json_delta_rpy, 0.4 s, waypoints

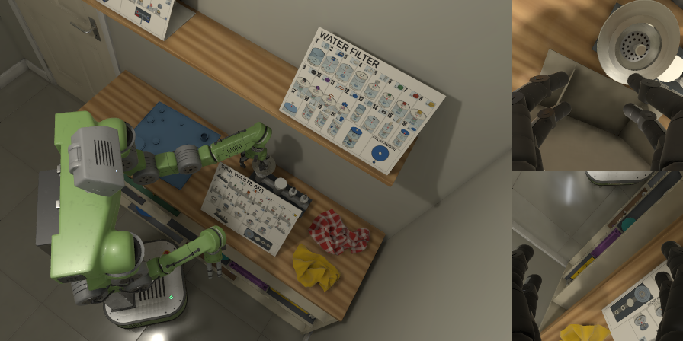R 363 -141 201, 0 0 -100, 0 100 0, 126, tips 18 -74 147, 18 74 147, -18 74 147, -18 -74 147. L 609 247 233, 0 0 -100, 96 -29 0, 59, tips 18 38 146, 18 -38 147, -18 -38 147, -18 38 146. Base. Camera 274 -549 1775, 19 43 -88, 97 -20 12

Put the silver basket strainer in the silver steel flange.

{"done": true}
